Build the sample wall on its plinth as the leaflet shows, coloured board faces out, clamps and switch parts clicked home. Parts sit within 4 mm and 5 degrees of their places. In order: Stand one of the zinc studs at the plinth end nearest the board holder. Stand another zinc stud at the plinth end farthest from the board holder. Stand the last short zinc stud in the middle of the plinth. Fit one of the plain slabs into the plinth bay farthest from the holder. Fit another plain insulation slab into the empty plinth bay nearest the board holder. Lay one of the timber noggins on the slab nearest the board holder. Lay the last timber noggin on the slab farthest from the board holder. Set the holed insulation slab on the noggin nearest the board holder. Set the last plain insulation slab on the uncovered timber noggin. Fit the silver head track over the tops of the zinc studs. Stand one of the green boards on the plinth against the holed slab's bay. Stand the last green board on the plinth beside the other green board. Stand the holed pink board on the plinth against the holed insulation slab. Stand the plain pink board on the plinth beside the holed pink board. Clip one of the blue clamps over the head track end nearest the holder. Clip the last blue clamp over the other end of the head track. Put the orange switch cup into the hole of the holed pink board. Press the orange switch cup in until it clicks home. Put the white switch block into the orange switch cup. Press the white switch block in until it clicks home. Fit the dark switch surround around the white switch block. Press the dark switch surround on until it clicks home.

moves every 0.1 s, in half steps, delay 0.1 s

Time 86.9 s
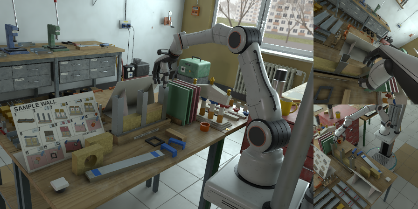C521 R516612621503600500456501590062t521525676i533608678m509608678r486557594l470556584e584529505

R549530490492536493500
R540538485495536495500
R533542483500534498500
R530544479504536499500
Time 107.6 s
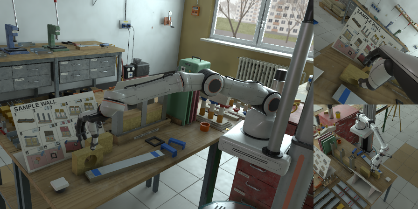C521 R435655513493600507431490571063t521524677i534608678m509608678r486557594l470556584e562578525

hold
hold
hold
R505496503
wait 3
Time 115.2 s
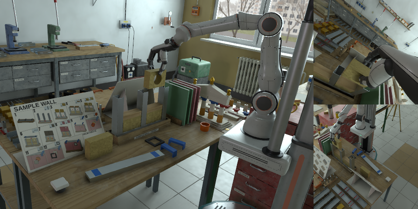C521 R506598633488599503430490571041t521534676i533596678m509597677r486560580l469560573e629515563

R504512501
R507510503
R509504506
R510500508
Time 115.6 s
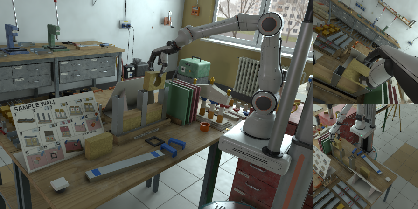C521 R507601634485599500430490571041t521534676i533596678m509597677r486560580l469560573e630515563

R504504501503500497500
R497512495507500494500
R492522490509500492500
R492530490507500492500
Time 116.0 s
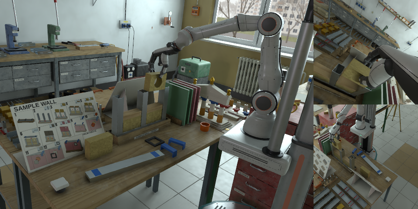C521 R507603635487599502430489571041t521534676i533596678m509597677r486560580l469560573e629516564

R494540491505500495500t500515497i500493498m499494499r499501499
R497550495
R501560496
R502566500
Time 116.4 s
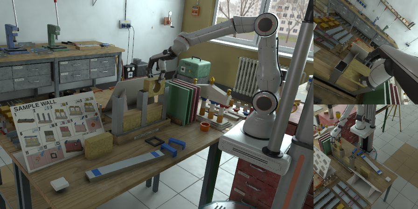C521 R506612633492599506430490570041t520534676i534596678m509597678r485561579l469560572e625516565

R502558500
R502546500
R504534499
R504524499
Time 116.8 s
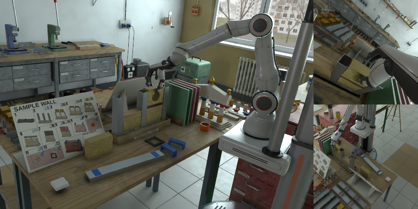C521 R505625633491599506430490570041t520534676i534596678m509597678r485561579l469560572e620518567

R504512499
Rt502515497
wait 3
Rt501507499i499496499m500497499
Rt499500500i500499500m500499500
Rt500499500i500501500m500501500
Rt500499500i500502500m500502500
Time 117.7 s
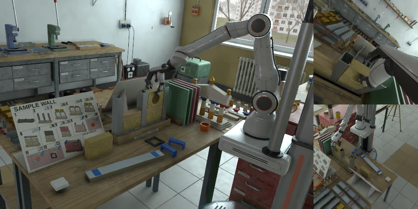C521 R506628633491599506430489570042t520533676i534597678m509597678r485561579l469560572e619518568

Rt500498500i500503500m500503500
Rt500497500i500503500m500503500
Rt501492500i500508500m500509500r500498505l501497503
Rt501494500i500508500l500498503
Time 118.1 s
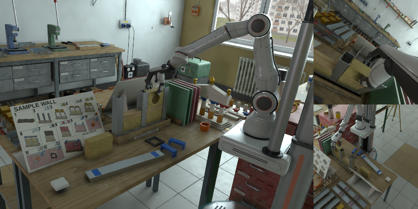C521 R506629633491599506430490570048t520531676i534600678m509600678r485561579l469560572e619518568

Rr500498510l500498506
Rr500499507l501499504
Rr500500505l502497505
Rr500500503l501499505
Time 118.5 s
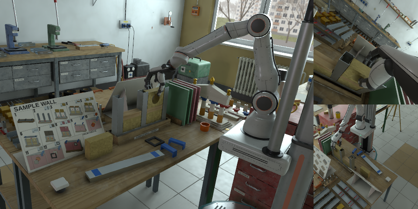C521 R506629633491599506430490570061t521525676i534608678m509608678r485558589l469557578e619518568

Rr500500503l501498504
Rl501500503
Rr500499502l501500502
hold
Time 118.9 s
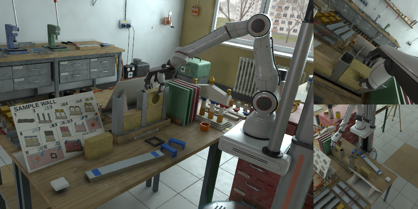C521 R506629633491599506430490570062t521525676i534608678m509608678r486558593l470555584e619518568

hold
R502464500
R501430496
R496416472
R488426445
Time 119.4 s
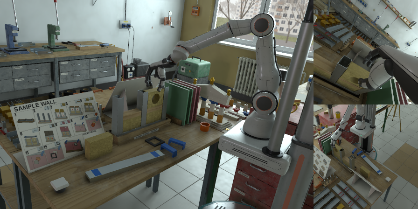C521 R505619632491599506430489571062t521525676i534608678m509608678r486557594l470555585e622517566

R483452420500500498500
R477480403
R476502395497500497500
R476514397
